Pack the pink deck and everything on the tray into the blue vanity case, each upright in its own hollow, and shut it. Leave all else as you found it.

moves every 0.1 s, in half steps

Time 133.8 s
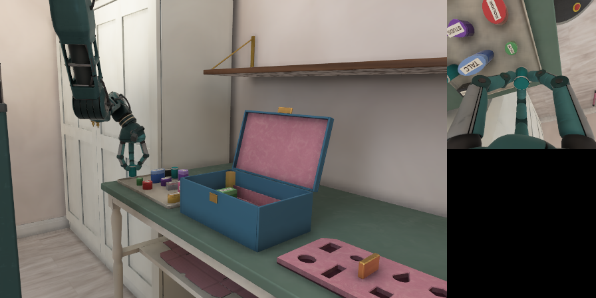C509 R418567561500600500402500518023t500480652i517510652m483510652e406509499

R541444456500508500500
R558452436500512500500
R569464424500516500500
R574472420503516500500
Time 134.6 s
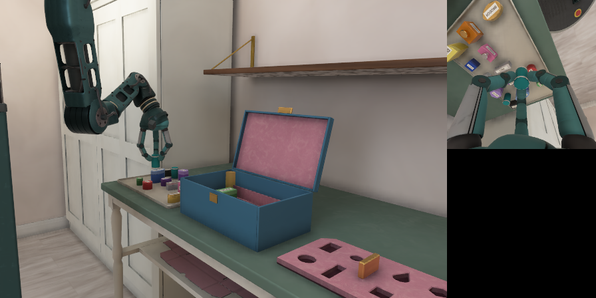C509 R447552529501600507408498540023t500480652i517510652m483510652e413516474

R574476420503524495500
R574476420502528494500
R573474422501530496500
R573474422500530497500
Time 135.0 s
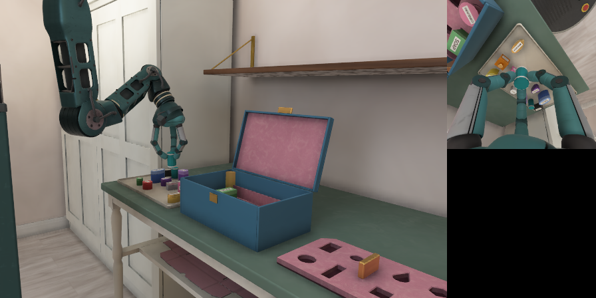C509 R461547514505600508417499556023t500480652i517510652m483510652e413517468

R576474421498530496500
R576478421495532497500
R576482421496534499500
R572494426495534504500
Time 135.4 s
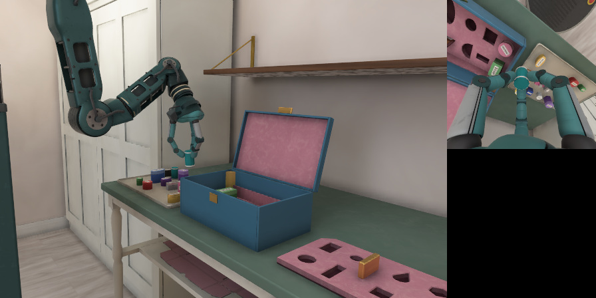C509 R477542496507600505433501574023t500480652i517510652m483510652e417516468

R570508432494536508500
R567522433493534510500
R567534433496532509500
R570540429497528505500
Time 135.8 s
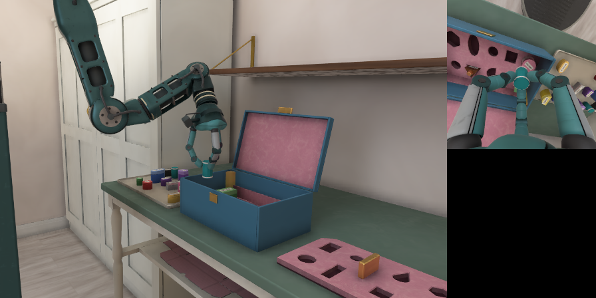C509 R493547479500600501456499590023t500480652i517510652m483510652e428515470

R568544428499522502500
R563552432498514499500
R554556445498510499500
R534556465
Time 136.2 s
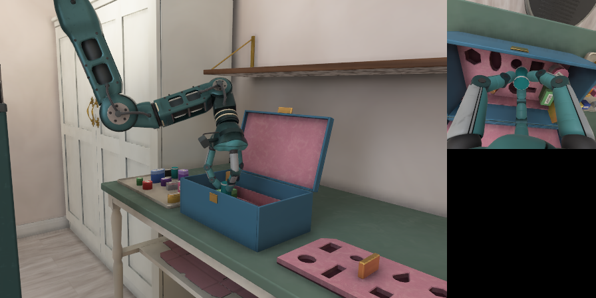C509 R506559466499600501465499594023t500480652i517510652m483510652e436513468

R518550486500502497500
R505530496
R500510500
hold
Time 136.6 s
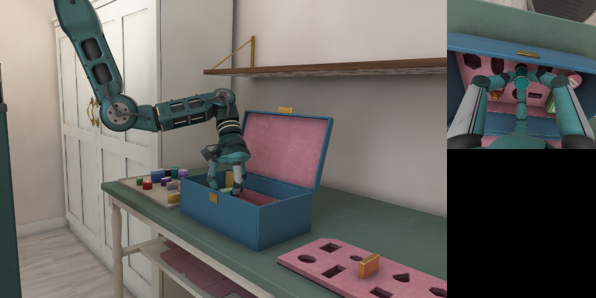C509 R507564464500600501466500594023t500480652i517510652m483510652e436512467

hold
R503506502496500502500
R503510502493500503500
R502512504494500501500
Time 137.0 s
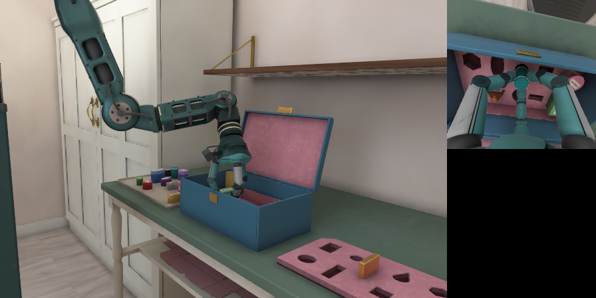C509 R507565465499600498466501594023t500480652i517510652m483510652e437512468

R502512501497500500500
R500512500
R500512500
R500514500
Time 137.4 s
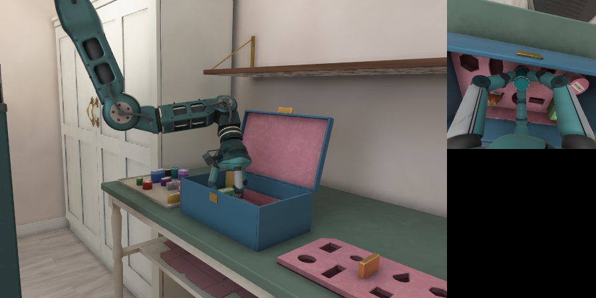C509 R507568465499600497466503594023t500480652i517510652m483510652e438512468

R500516500
R500516500
R500514500
R500508500
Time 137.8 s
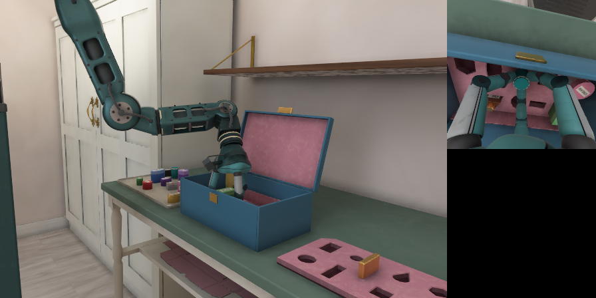C509 R507572465499600497466503594023t500480652i517510652m483510652e438512468

hold
R500500500
Ri491494495m509494495
Rt500506498i493495497m507496497
Rt500502499i498498499m502498499
R500502500t500499500i501500500m499500500
R500500500t500499500i501501500m499501500
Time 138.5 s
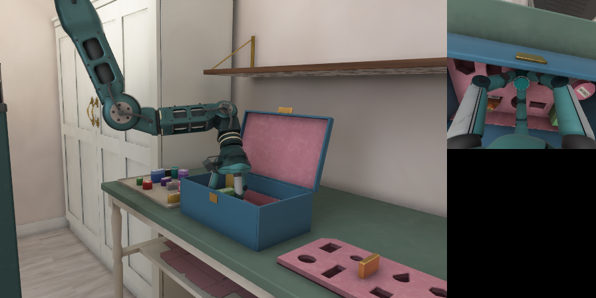C509 R507572465499600497466503594024t500479652i518510652m483510652e438512468

R500494500t500498500i502501500m498501500
R499480502t500498500i502501500m498501500
R495466507t500498500
R488450521500496500500m498501500
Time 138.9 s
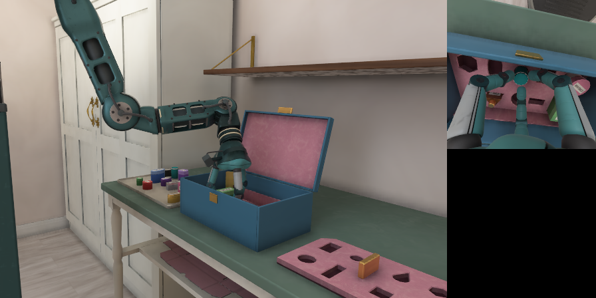C509 R507568465499600497466503594030t500477652i520512652m480511652e437512468

R478440538500494500500t500499500i501501500
R464444561501490498500t500499500
R454454578502486497500t500499500m499501500
R450460585501482496500
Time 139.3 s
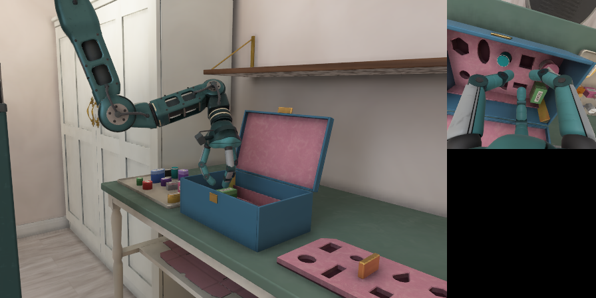C509 R500556478501600498459503591032t500475652i521512652m479512652e432513471

R449462586502478494500
R448472588503476495500
R446482589503476495500i501500500
R445496591505474493500
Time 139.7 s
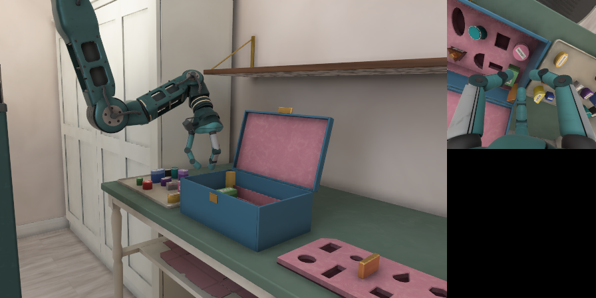C509 R489550497506600499444504583033t500475652i521512652m478512652e426515474

R447508592503474492500
R447518592502476494500
R448524591502480494500
R451534583503484495500
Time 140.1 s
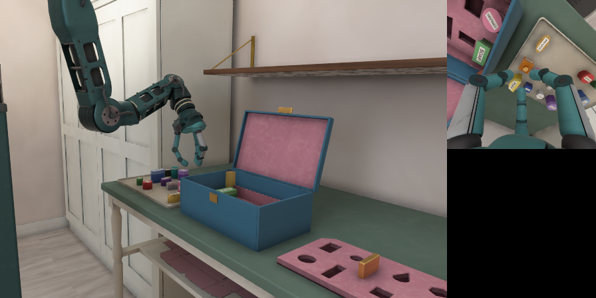C509 R477553517512599502431507572033t500475652i522513652m478513652e421515477

R459544572502488497500
R474550548501492498500
R487550522
R495532507
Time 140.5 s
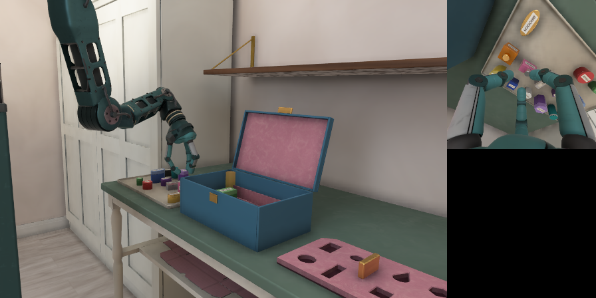C509 R471563528514599503426508567033t500475652i522513652m478513652e419515480

R499512502
hold
hold
R500508500502500501500t500502500i498499500m502499500
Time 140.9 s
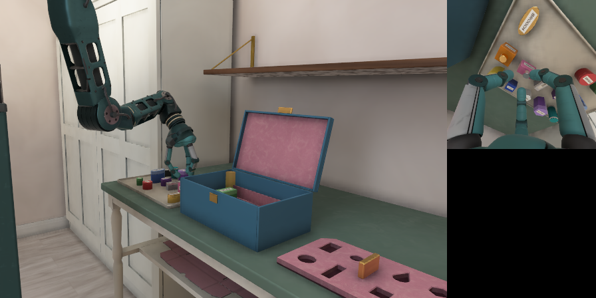C509 R471565528514599504426508567033t500475652i522513652m478513652e419515480

R500518500t500503499i496498499m504498499
R500530500t500501500i499499500m501499500
R500538500t500502499i497498499m503498499
R500538500t500499501i501500501m499500501
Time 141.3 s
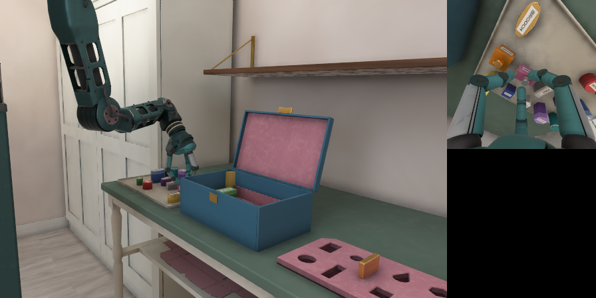C509 R471572528513599504426507567028t500478652i519511652m481511652e419515479

R500530500
R500516500
hold
hold
hold
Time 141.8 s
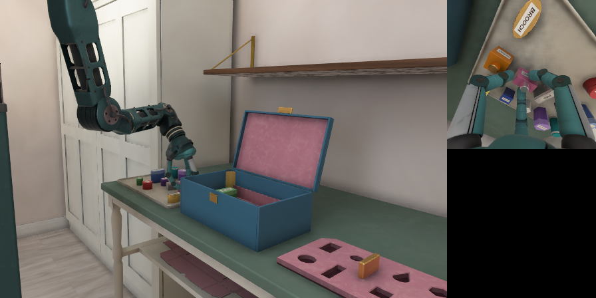C509 R471575528513599504426507567030t500476653i520512653m480512653e419515479

Rt500506500i495497500m505497500
hold
Rt500506500i495497500m505497500
Rt500502499i498499499m502499499
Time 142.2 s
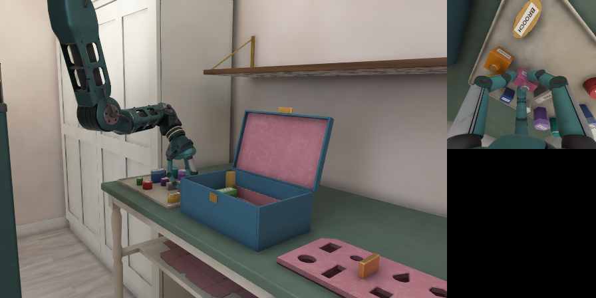C509 R471575528513599504426507567023t500481653i517510653m483510654e419515479

Rt500505498i494496497m506496497
Rt500508496i490494494m510494494
Rt500509495i488493493m512493493
Rt500509496i488493494
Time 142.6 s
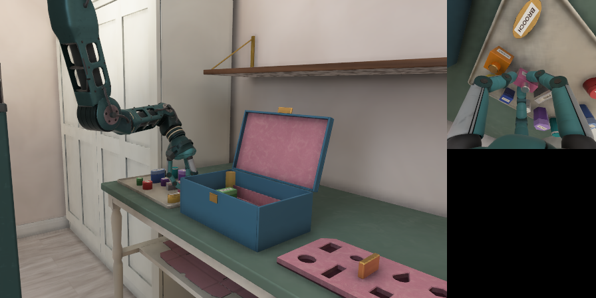C509 R471575528513599504426507567020t500482652i516509652m484509652e419515479

R503490500
R503472500t500508497m511494495
R509452491
R518436481500502500500
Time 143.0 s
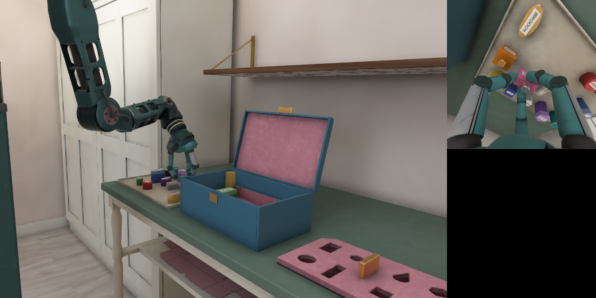C509 R472567527513599504427507567020t500482652i516509652m484509652e419515479

R535428468
R550430454500504500500
R558436446500506500500
R563438442500506500500
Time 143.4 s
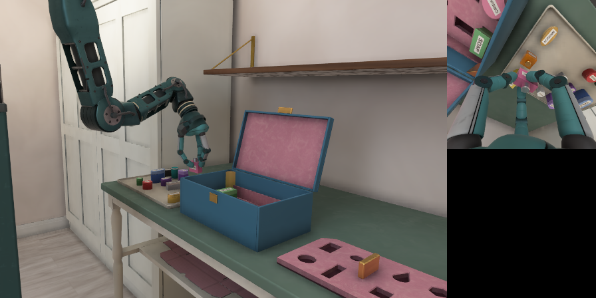C509 R483552517513599504429506570020t500482652i516509652m484509652e422515478

R566444441500506500500
R568454438498506499500
R571472435498508499500
R575496433500508500500
